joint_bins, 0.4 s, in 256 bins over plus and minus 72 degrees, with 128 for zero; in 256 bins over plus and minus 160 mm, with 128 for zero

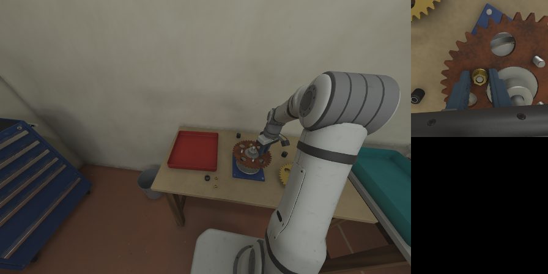R joints 6 23 109 0 48 137, 551 -55 146, 0 0 -100, -59 81 0, 24. Torso joints 465. Base. Head 10 42. Camera 6 165 703, 73 13 -67, 18 -98 0

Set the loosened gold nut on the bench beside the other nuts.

128 128 128 128 128 122 0 128 128 128 128 128 128
